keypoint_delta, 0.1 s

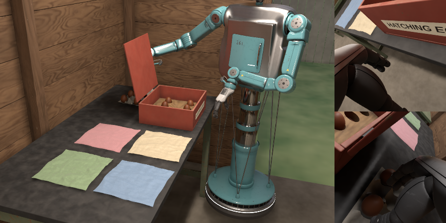R -136 726 2081, 1 100 0, -38 1 -92, 63, tips 15 8 124, 21 86 126, 4 86 125. L 316 755 1774, 7 99 7, 67 -10 73, 96, tips 15 12 123, 21 -106 124, 4 -106 125. Base. Camera 1618, 1 39 92, 100 -1 0

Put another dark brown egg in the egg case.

R498518495501501503497500495t500500500i500500500m500500500 L500500500 B500500500
